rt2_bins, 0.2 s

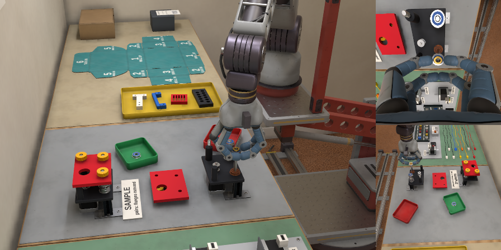R 587 546 920, 0 -1 -100, -100 0 0, 18, tips 18 -17 131, 18 17 130, -18 6 130, -18 -6 130. Camera 839 1392 1502, -14 -86 -50, -99 16 0

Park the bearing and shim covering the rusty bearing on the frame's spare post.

0 133 122 132 128 128 116 249 128 128 128 128 128 128 128 128 128 128 128 128
